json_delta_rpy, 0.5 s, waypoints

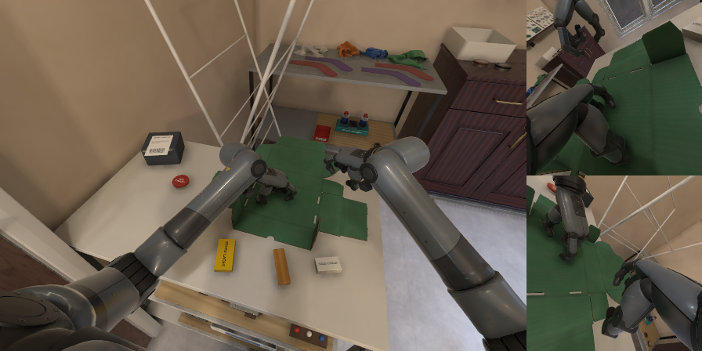R 658 -52 894, 20 1 -98, 64 76 14, 25, tips 17 18 107, 27 75 109, 6 44 75, -13 40 67. L 588 126 807, 1 -1 -100, -57 82 -1, 34, tips 17 -12 111, 27 -81 113, 6 -44 75, -13 -40 67. Base. Head 17 45. Camera 123 24 1384, 68 21 -70, 29 -96 0

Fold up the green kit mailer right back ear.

{"right": {"position": {"x": 52.9, "y": -21.6, "z": -66.3}, "grip": 0.27, "thumb": {"thumb_x": 0.1, "thumb_y": -0.2, "thumb_z": 0.1}, "index": {"index_x": 0.2, "index_y": 0.1, "index_z": 0.1}, "middle": {"middle_x": 0.0, "middle_y": -0.8, "middle_z": 0.0}, "ring": {"ring_x": 0.0, "ring_y": 0.0, "ring_z": 0.3}}, "left": {"position": {"x": -0.1, "y": -0.2, "z": -16.0}, "rotation": {"roll": 0.4, "pitch": 0.6, "yaw": 0.4}, "thumb": {"thumb_x": 2.0, "thumb_y": -2.6, "thumb_z": 1.6}, "index": {"index_x": 0.0, "index_y": -5.7, "index_z": 2.1}, "middle": {"middle_x": 0.0, "middle_y": -0.1, "middle_z": -0.3}, "ring": {"ring_x": 0.0, "ring_y": 0.0, "ring_z": -0.7}}}
